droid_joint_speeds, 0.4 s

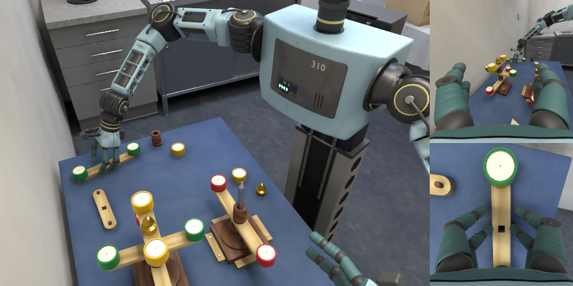R joints 80 78 -115 91 -106 36 -60, 481 -472 24, 37 -4 -93, -10 -100 0, 45, tips 19 -31 131, 19 30 131, -19 22 131, -19 -22 131. L joints 24 52 -4 82 136 -86 8, 498 277 331, 16 -99 -7, -98 -15 -13, 112, tips 19 66 131, 19 -66 131, -19 -66 131, -19 66 131. Torso joints 739. Base. Camera 760 390 808, -51 -57 -65, -74 68 -1

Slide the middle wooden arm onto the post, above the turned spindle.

[0.13, 0.16, 0.10, 0.46, -0.26, 0.32, 0.32, 0.60, 0.000, 0.000, 0.000, 0.000, 0.000, 0.000, 0.000, 0.000, 0.000, 0.000, 0.000, 0.000, 0.00, 0.00, 0.00, 0.00, 0.00, 0.00, 0.00, 0.00, 0.000, 0.000, 0.000, 0.000, 0.000, 0.000, 0.000, 0.000, 0.000, 0.000, 0.000, 0.000, 0.000, 0.000, 0.000, 0.000]
